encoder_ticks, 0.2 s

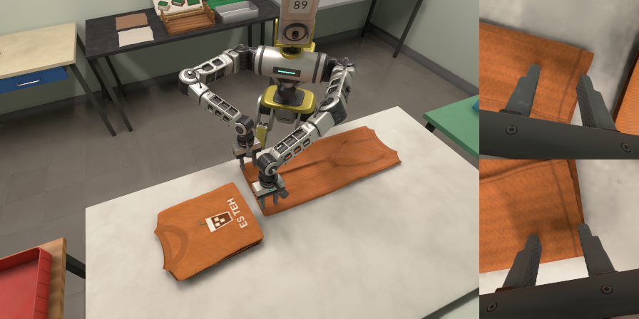R joints 96 30 -109 105 -95 65 -144, 440 -70 35, 13 12 -98, 65 -76 0, 42. L joints 96 0 -124 46 109 -70 84, 596 62 34, 13 11 -99, 64 -77 0, 42. Torso joints 349. Base. Camera 1086 143 912, -59 -23 -78, -32 95 -4
3136,2387,810,3239,964,2786,406,42,3143,2044,642,2577,3285,1256,2999,42,349,0,0,2048

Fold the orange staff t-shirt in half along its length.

3123,2385,802,3234,949,2775,408,42,3125,2038,642,2561,3278,1264,2995,42,349,0,0,2048
